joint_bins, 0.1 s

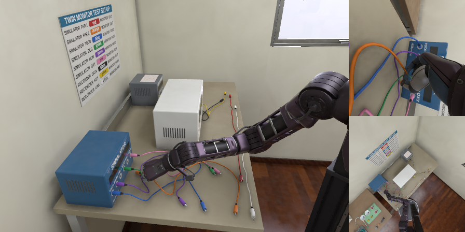R joints -15 34 28 98 4 -52 -18, 360 -568 36, -7 -70 -71, 99 -10 0, 0, tips 15 32 90, 16 44 91, 6 36 57, -8 33 52, -17 33 46. Torso joints 715. Base. Camera 691 15 666, -54 -68 -49, -77 64 -4

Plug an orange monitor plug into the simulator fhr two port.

125 128 130 138 129 119 128 0 128 128 128 128 128 128 128 128 128 128 128 128 128 128 128 128 128 128 128
